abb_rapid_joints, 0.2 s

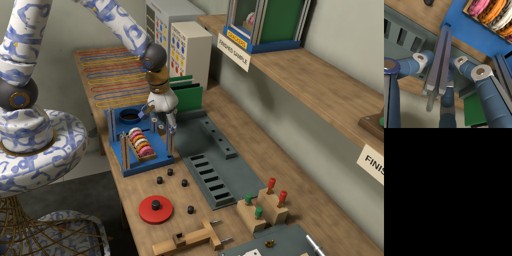R joints -11 17 -34 120 26 37 -134, 469 -117 135, 21 2 -98, -6 100 1, 10, tips 0 -28 146, 5 2 147, -5 2 147. Torso joints 471. Base. Camera 168 -888 737, 36 72 -59, 91 -40 7
MoveAbsJ [-10.9,17.2,-34.1,119.9,25.6,37.2,-133.6], vmax, fine, tool0;
g_MoveTo 9.8;
Set_thumb [0.0,-28.3,145.7];
Set_index [5.2,1.6,147.0];
Set_middle [-4.7,1.7,146.7];
Set_torso [470.7];
Set_base [0.0,0.0,0.0];

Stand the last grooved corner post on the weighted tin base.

MoveAbsJ [-10.0,18.2,-33.4,119.9,26.8,37.0,-134.4], vmax, fine, tool0;
g_MoveTo 24.8;
Set_thumb [0.0,-9.2,137.6];
Set_index [-22.5,-13.3,124.2];
Set_middle [23.2,-13.1,123.8];
Set_base [0.1,-0.2,0.0];
